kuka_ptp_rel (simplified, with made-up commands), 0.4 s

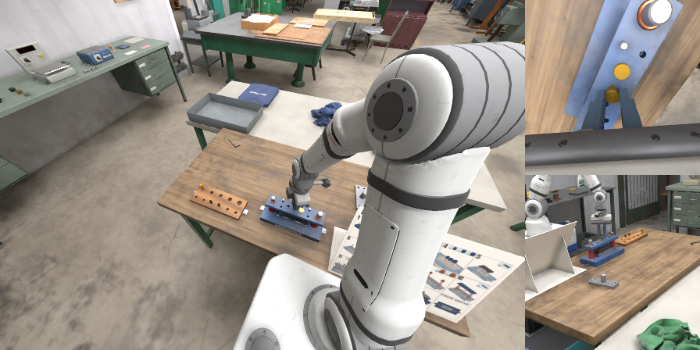R joints -35 20 134 0 27 92, 360 208 134, -2 -1 -100, -84 -54 2, 18. Torso joints 582. Base. Camera -8 182 766, 56 26 -79, 42 -91 0

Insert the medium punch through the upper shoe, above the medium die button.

PTP_REL {A1 0.00, A2 1.44, A3 0.12, A4 0.02, A5 -1.55, A6 -0.02}
GRIP(0.0)
